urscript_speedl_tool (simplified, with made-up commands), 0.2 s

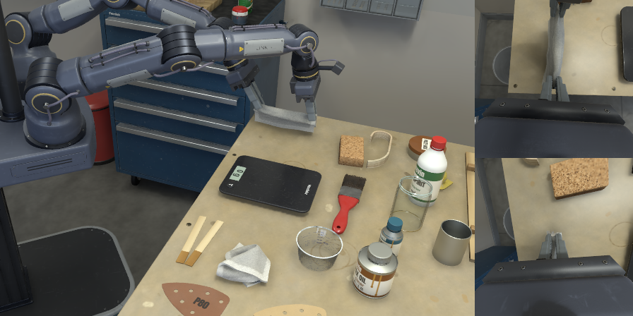R 236 686 1249, 25 97 3, -28 10 -95, 8. L 89 685 1304, 50 85 -17, -37 3 -93, 8. Camera 1657, 2 56 83, 100 -4 0

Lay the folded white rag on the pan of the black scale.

right: speedl(in_tool([0.064, 0.095, -0.153, 0.34, 0.04, 0.11]), a=5)
right: rq_move(239)
left: speedl(in_tool([0.112, 0.104, -0.105, 0.01, 0.03, 0.14]), a=5)
left: rq_move(240)
